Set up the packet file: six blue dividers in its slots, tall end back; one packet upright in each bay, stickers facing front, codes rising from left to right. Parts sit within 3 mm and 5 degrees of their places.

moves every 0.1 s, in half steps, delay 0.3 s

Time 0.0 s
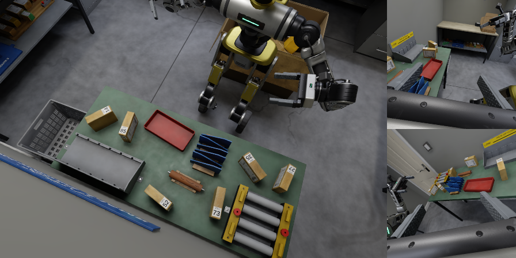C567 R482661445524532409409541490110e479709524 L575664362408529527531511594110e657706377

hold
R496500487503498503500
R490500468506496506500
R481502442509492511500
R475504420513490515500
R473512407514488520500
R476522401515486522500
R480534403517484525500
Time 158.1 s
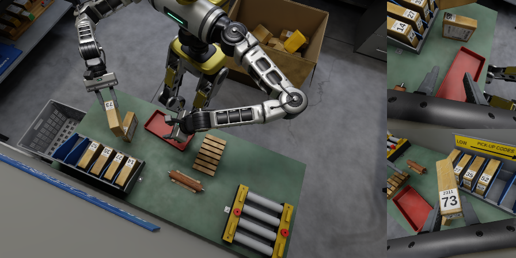C567 R424699354520568429404500473035e391681459 L481711339441579516527500596049e584655341

R453496477499536501500
R453498480500536500500
R453498480500538500500
R459498482499538499500
R464500485497536500500
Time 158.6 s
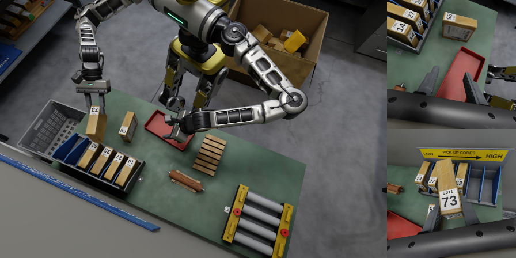C567 R411698348495568427400500507035e392681454 L481711339441579517527500596049e584655341

R471506486499530501500
R476512485500522500500
R473530476500512500500
R471548467
R478552471
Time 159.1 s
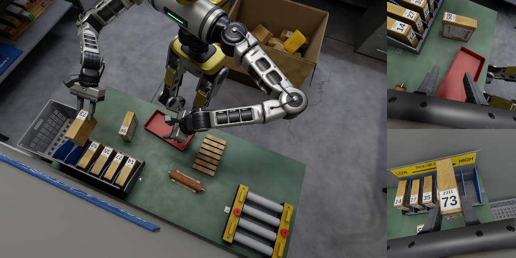C567 R402699344473568432407500536035e395683447 L481711339441579517527500596049e584655341

R490540479
R496522490
hold
hold
hold
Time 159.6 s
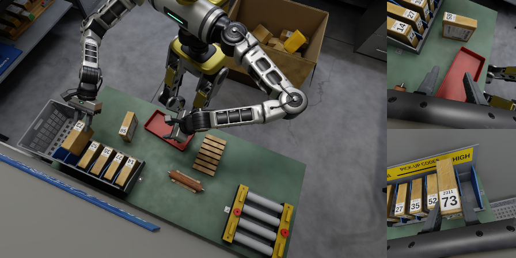C567 R397710337472568432407500538035e399686445 L481711339441579517527500596049e584655341

R496514487
R491532475
R488546466500500500500
R488550466
R491548475
R496546487
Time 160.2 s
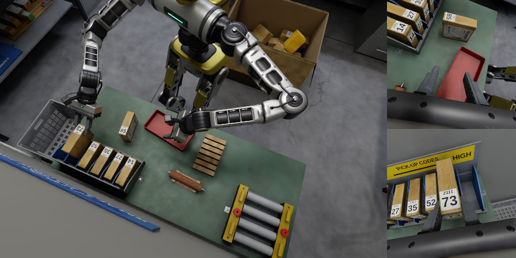C567 R396715334472568432407500538035e401687441 L481711339441579517527500596049e584655341

R499542496
R500536500
R500528500
R500522500
R500514500
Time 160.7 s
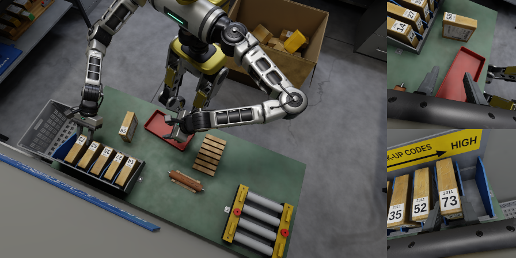C567 R394728329472568432407500538035e405691439 L481711339441579517527500596049e584655341

hold
hold
R501504501501500499510
R501504501501500499506
hold
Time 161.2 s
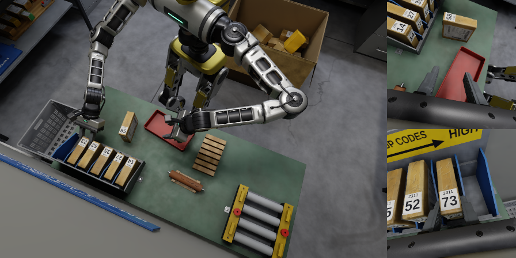C567 R394731329472568432407500538035e406692439 L481711339441579516527500596049e584655341

hold
hold
hold
R503486511 L487500502500492500497
R507470524 L473500505500482500500
R509460534 L461500509500474500500
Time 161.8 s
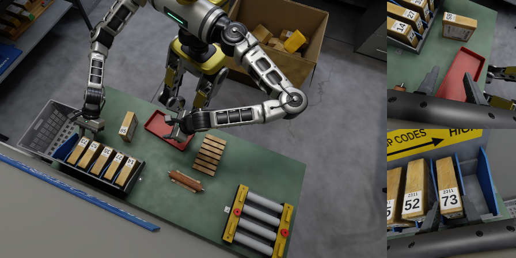C567 R394732329473568432407500538041e406692439 L481711339441579517527500596049e584655341

R506458537e472488532 L454500511499466499500e461500477
R500464528500492500500 L449498512500462500500
R490470519500482500500 L448498514500460500500
R479470516500474500500 L451500514500460500500
R471464516500468500500 L451498514500460500500
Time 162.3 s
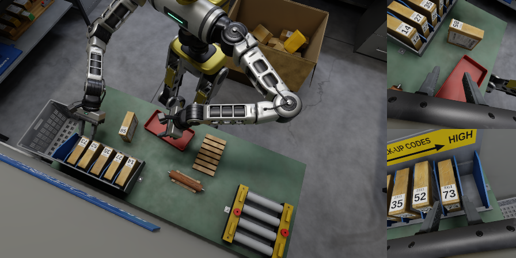C567 R396723337473568432407500537041e400689446 L472711341439579503505500600046e575656336

R468462519500466500500 L454498514499460501500
R468462519500468500500 L456498516500460503500
R475470515500476500500 L459498519501460501500
R483480509500484500500 L459498519500460500500
R492490503500492500500 L459500525500460500500e395514499
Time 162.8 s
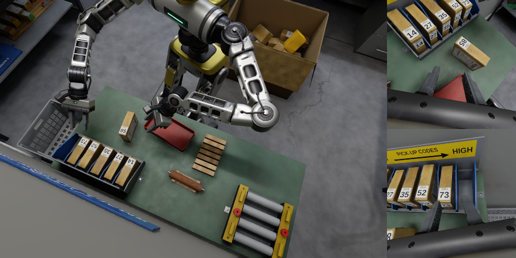C567 R389714342492568427401500511041e392681454 L459711345442579480469501595046e556661330

L457500530500460500500e391516506
L458498535500462500500e390516516
L461500537500462500500e396520524
L468500536500464500500e404516530
L474500536500466500500e416502530
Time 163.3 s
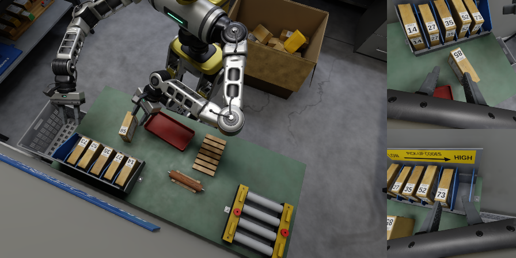C567 R386710343499568427400500501041e391679455 L447710352453579461436500577046e528666330

L482498530500472500500e431486525
L488500524500478500500e447478521
L493506518500476500500e452480521
L493512516500472500500e452482523
L495526511500468500500e455490526
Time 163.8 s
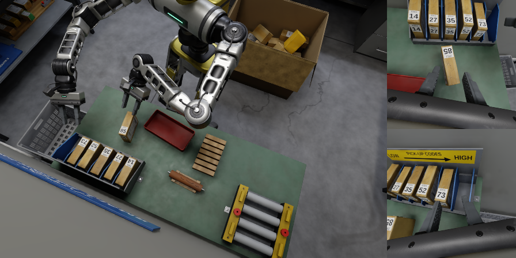C567 R386710343499568427400500501041e391679455 L440710361467579448416500554046e507666338

L496538507500466500500e459498528
L497536500500472500500e469502523
L499528499500480500500e483506514
L500516497e494504506
Le499500501
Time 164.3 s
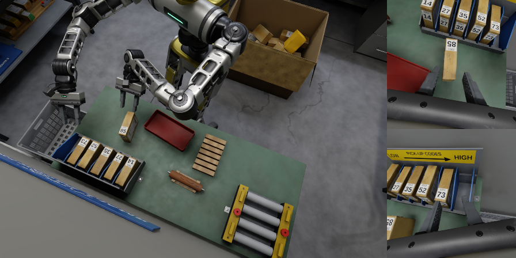C567 R386710343499568427400500501041e391679455 L439717364482579441404500529046e496664344

hold
hold
L498516493e497492500
L497534486e499490499
L495542482e500500500
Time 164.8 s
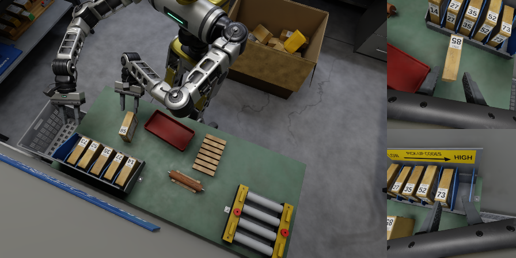C567 R386710343499568427400500501041e391679455 L438719364486579440403500523046e495664345

L495544482
L497544483
L497538483
L498522490
hold
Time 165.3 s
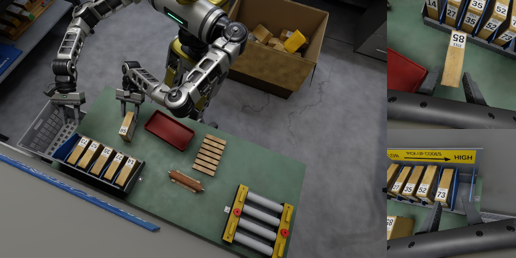C567 R386710343499568427400500501041e391679455 L438730359486579440403500523046e495665345

hold
L499498501501498501495
hold
L500500500500500500495
hold
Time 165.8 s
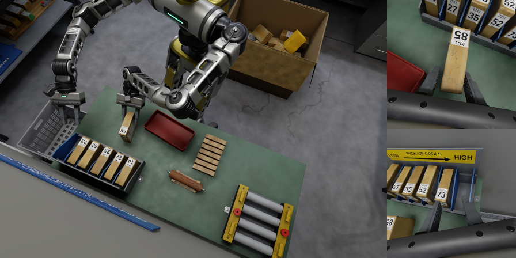C567 R386710343499568427400500501041e391679455 L437733358486579440403500523041e496667345

L500500500500500500495
hold
L500500500500500500495
hold
hold
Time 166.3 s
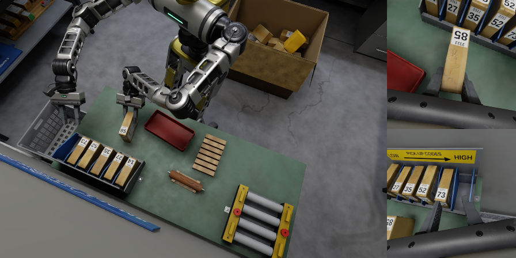C567 R386710343499568427400500501041e391679455 L437733358486579440403500522032e496667345

hold
L500476500
L500452500
L500438500
L500438500
L499450499500508500500
L497464500499516499500
L496466501500524500500
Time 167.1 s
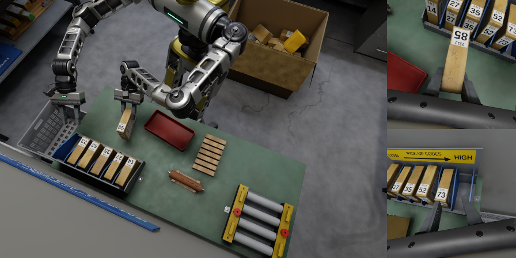C567 R386710343499568427400500501041e391679455 L437721358486579440403500523032e496661343

L494458500500532500500
L493452502500538500500
L493452502500538500500
L490452502500538500500
L490454502500538500500e538464481
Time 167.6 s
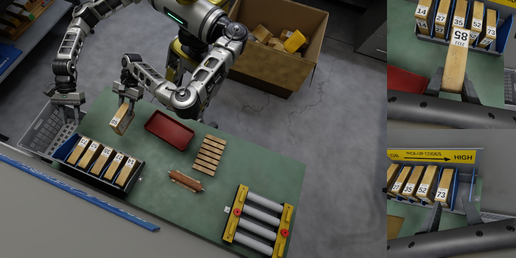C567 R386710343499568427400500501041e391679455 L436710358472579446411500546032e502653339

Re500498500 L492460500500536500500e534468485
L490464499499532501500e534476485
L490468499499528501500
R501504501 L494476500500526500500
L499476501500530500500
